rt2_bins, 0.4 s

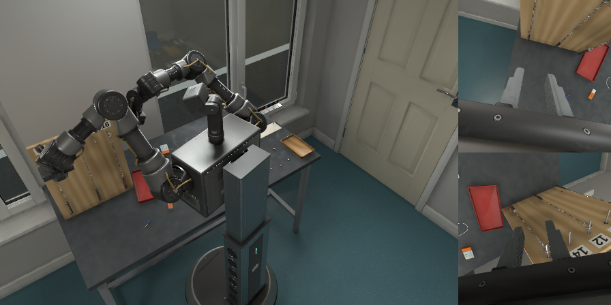R 414 196 482, 26 36 -89, 19 89 42, 32. L 415 507 465, 49 -11 -86, -21 -98 0, 32. Base. Camera -743 765 1465, 51 -54 -68, -74 -67 -2

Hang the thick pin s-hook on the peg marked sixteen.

0 113 126 131 128 128 128 181 128 128 128 128 128 128 181 128 128 128
